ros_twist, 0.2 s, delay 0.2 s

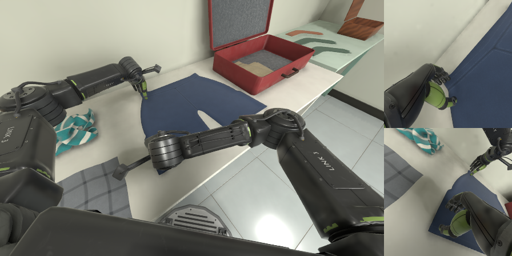R 299 169 41, -1 1 -100, 77 64 0, 47, tips 15 16 125, 21 78 125, 4 78 125, -12 79 122, -27 80 109. L 650 349 39, -1 0 -100, -90 -45 1, 47, tips 15 -16 125, 21 -77 126, 4 -78 125, -12 -79 122, -28 -80 109. Base. Head 9 52. Camera 97 14 499, 61 9 -79, 15 -99 0

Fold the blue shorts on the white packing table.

right_twist: {linear: {x: 0.001, y: 0.000, z: -0.005}, angular: {x: 0.00, y: 0.00, z: 0.00}}
right_gripper: {position: 0.047}
right_thumb: {thumb_x: 0.000, thumb_y: 0.000, thumb_z: 0.000}
right_index: {index_x: 0.000, index_y: 0.000, index_z: 0.000}
right_middle: {middle_x: 0.000, middle_y: 0.000, middle_z: 0.000}
right_ring: {ring_x: 0.000, ring_y: 0.000, ring_z: 0.000}
right_little: {little_x: 0.000, little_y: 0.000, little_z: 0.000}
left_twist: {linear: {x: 0.001, y: 0.000, z: -0.009}, angular: {x: 0.00, y: 0.00, z: 0.00}}
left_gripper: {position: 0.047}
left_thumb: {thumb_x: 0.000, thumb_y: 0.000, thumb_z: 0.000}
left_index: {index_x: 0.000, index_y: 0.000, index_z: 0.000}
left_middle: {middle_x: 0.000, middle_y: 0.000, middle_z: 0.000}
left_ring: {ring_x: 0.000, ring_y: 0.000, ring_z: 0.000}
left_little: {little_x: 0.000, little_y: 0.000, little_z: 0.000}
cmd_vel: {linear: {x: 0.000, y: 0.000}, angular: {z: 0.00}}
head: {pan: 0.00, tilt: 0.00}
